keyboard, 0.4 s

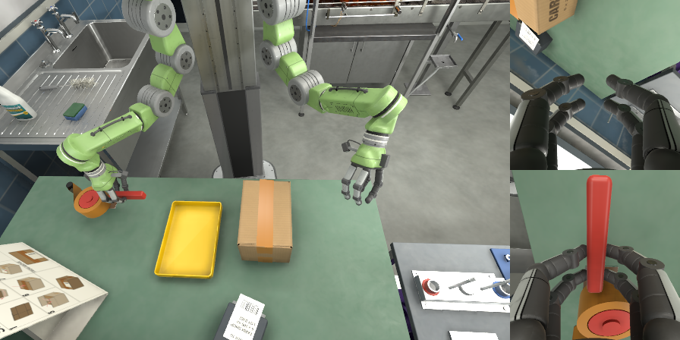R -533 801 474, 2 100 -1, 1 -1 -100, 15, tips 19 -14 145, 18 17 146, -18 15 146, -18 -16 146. L 258 646 356, -18 78 -59, 81 47 36, 26, tips 18 21 147, 18 -21 146, -18 -21 146, -18 20 146. Base. Camera 897, -4 82 58, 100 5 0

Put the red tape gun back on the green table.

R> f47 x15
